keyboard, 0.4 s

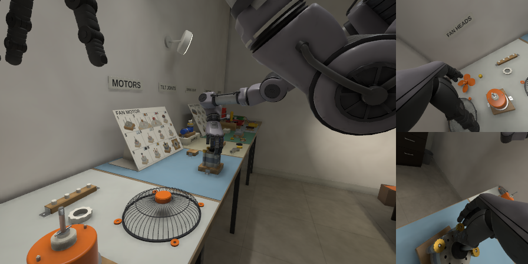R 100 256 836, 0 100 0, 10 0 -100, 21, tips 16 29 124, 22 65 125, 5 65 126, -11 40 65, -27 38 59. L -163 -34 215, 0 100 0, 99 0 -16, 96, tips 15 12 123, 26 -105 124, 5 -106 125, -16 -106 122, -40 -102 103. Base. Camera 360, 1 20 98, 100 -5 0

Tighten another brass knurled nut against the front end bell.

R> x8 thumb 1 4 0 index 0 -4 0 middle 0 -6 -1 little 0 0 1
